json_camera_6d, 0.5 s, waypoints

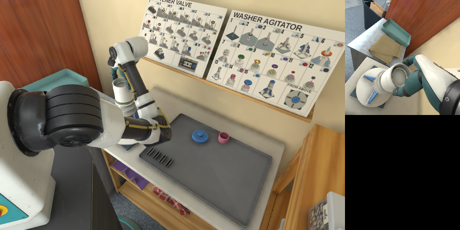R -230 -146 875, -4 73 68, -76 -46 46, 79, tips 14 1 125, 24 95 125, 6 95 125, -10 42 56, -22 42 51. Base. Camera 820, 3 -73 -68
{"arm": {"position": [-0.230, -0.146, 0.875], "rotation": [-0.650, 0.498, -0.575, -0.759, -0.464, 0.457], "gripper": 0.079, "thumb": [0.014, 0.001, 0.125], "index": [0.024, 0.095, 0.125], "middle": [0.006, 0.095, 0.125], "ring": [-0.010, 0.042, 0.056], "little": [-0.022, 0.042, 0.051]}, "base": [0.000, 0.000, 0.000]}

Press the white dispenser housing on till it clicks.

{"arm": {"position": [-0.230, -0.140, 0.881], "rotation": [-0.652, 0.491, -0.578, -0.757, -0.460, 0.463], "gripper": 0.064, "thumb": [0.018, 0.051, 0.116], "index": [0.022, 0.069, 0.125], "middle": [0.006, 0.070, 0.122], "ring": [-0.010, 0.042, 0.056], "little": [-0.022, 0.042, 0.051]}, "base": [0.000, 0.000, 0.000]}
